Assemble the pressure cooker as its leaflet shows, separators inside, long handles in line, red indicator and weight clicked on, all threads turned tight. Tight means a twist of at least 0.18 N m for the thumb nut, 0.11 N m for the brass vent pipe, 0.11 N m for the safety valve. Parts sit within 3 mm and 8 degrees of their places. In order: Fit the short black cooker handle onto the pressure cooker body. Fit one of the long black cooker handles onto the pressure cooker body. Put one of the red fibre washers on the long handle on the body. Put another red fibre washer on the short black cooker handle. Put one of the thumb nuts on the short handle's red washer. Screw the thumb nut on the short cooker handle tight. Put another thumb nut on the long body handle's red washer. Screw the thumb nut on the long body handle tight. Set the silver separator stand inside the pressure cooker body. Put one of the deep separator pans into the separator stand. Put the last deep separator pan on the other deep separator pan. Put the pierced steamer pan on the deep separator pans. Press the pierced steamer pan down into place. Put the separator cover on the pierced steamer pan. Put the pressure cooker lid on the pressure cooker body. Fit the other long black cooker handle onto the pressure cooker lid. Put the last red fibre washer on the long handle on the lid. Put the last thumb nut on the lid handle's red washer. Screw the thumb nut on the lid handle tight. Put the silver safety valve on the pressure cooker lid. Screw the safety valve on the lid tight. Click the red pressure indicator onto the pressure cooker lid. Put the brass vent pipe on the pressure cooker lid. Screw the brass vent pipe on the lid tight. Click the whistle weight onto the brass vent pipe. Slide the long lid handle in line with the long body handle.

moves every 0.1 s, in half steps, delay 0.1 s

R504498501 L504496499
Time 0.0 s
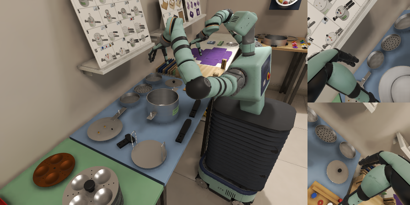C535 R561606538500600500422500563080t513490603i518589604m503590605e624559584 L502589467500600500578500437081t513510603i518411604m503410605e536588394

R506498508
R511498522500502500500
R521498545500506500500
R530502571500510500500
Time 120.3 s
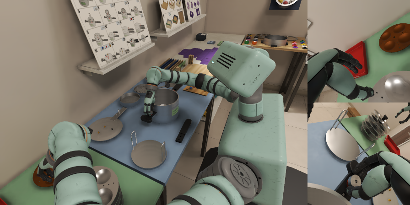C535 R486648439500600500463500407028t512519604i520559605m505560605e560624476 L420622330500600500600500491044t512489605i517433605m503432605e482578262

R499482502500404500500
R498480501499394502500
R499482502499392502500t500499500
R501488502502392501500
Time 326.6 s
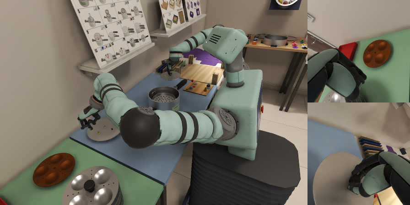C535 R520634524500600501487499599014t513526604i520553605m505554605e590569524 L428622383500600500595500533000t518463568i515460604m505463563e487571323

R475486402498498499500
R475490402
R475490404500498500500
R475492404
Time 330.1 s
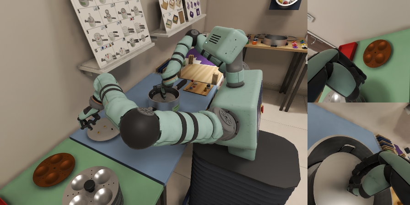C535 R506648476499600501485499599025t512521604i520558605m505559605e551571504 L428622382500600500595500533000t518463568i515460604m505463563e487571323

hold
hold
Rm501501500
Rt501499500
R502496501
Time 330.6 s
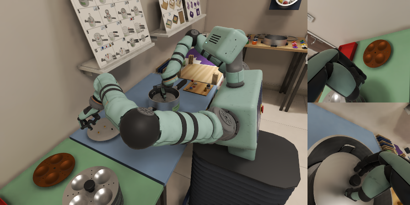C535 R506648476499600501485499599038t512514604i520565605m505565605e551571504 L428622382500600500595500533000t518463568i515460604m505463563e487571323

R502488501
R504476501
R504462499
R504454499
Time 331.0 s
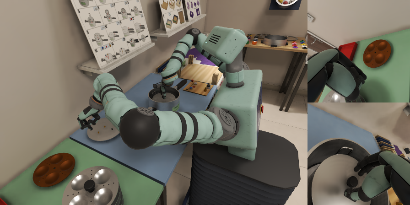C535 R506643476499600501485499599038t513514604i520565605m506564605e553568503 L428622382500600500595500533000t518463568i515460604m505463563e487571323

R504462501
R502474501
R502486501
hold
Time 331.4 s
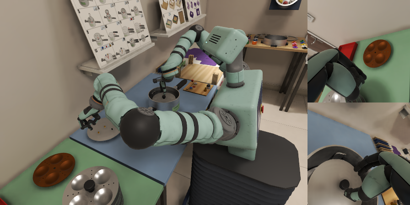C535 R506637476499600501485499599038t513514604i520565605m506564605e556565503 L428622382500600500595500533000t518463568i515460604m505463563e487571323

hold
hold
B500503500
B498513500
B496527500
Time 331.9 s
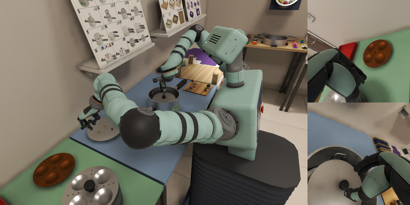C535 R506637475499600501485499599038t513514604i520565605m506564605e555565500 L428621382500600500595500533000t518463568i515460604m505463563e486571321

B494540500
B492550500
B491556499
B491557499
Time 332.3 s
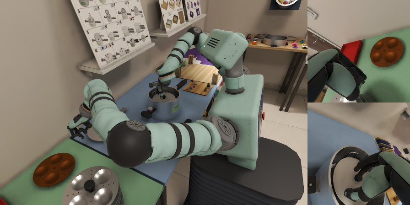C535 R498637457499600501485498599038t513514604i520565605m506564605e547565481 L421622364500600500595500533000t518463568i515460604m505463563e478571301

B492554500
B493547500
B494538500
B496526500
